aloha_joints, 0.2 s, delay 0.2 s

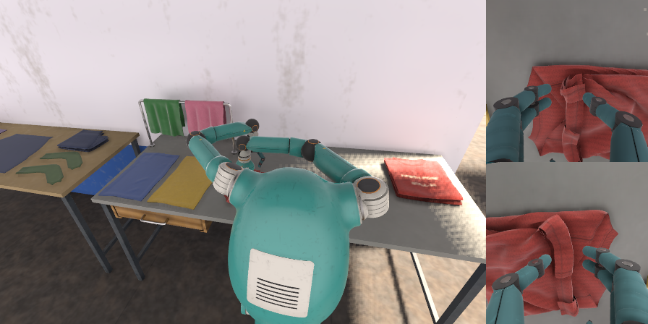R joints 119 -7 -72 65 88 -91 7, 328 262 887, 1 0 -100, -1 100 0, 47, tips 0 -33 146, 12 32 147, -12 32 147. L joints 92 75 -64 103 -88 89 -40, 506 272 887, 0 0 -100, 1 -100 0, 47, tips 0 33 146, 12 -32 147, -12 -32 147. Torso joints 415. Base. Camera -614 -65 1683, 78 28 -55, 30 -95 -6
[1.600, 1.305, -1.124, 1.792, -1.533, 1.549, -0.698, 0.38, 0.000, 0.033, 0.146, 0.012, -0.032, 0.147, -0.012, -0.032, 0.147, 2.082, -0.129, -1.250, 1.138, 1.533, -1.582, 0.118, 0.38, 0.000, -0.033, 0.146, 0.012, 0.032, 0.147, -0.012, 0.032, 0.147, 0.415, 0.000, 0.000, 0.000]

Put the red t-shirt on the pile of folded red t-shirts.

[1.612, 1.308, -1.118, 1.787, -1.522, 1.565, -0.702, 0.39, 0.000, 0.033, 0.146, 0.012, -0.032, 0.147, -0.012, -0.033, 0.147, 2.095, -0.127, -1.236, 1.135, 1.541, -1.595, 0.117, 0.40, 0.000, -0.033, 0.146, 0.012, 0.032, 0.147, -0.012, 0.033, 0.147, 0.415, 0.000, 0.000, 0.000]
